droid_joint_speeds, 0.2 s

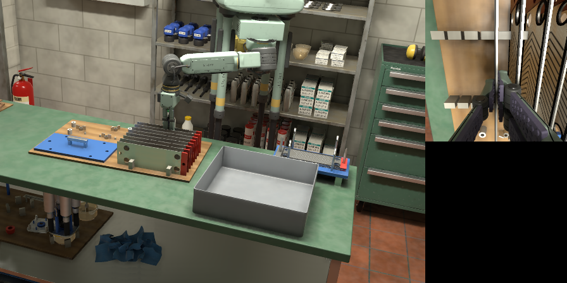R joints 5 107 97 83 72 86 -155, 626 -420 100, 0 0 -100, 93 -36 0, 3. Torso joints 602. Base. Camera 2414 -536 870, -90 14 -42, 13 99 7

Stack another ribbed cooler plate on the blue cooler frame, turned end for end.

[0.00, 0.01, -0.01, 0.00, -0.01, 0.01, 0.00, 1.00, 0.000, 0.000, 0.000, 0.00]
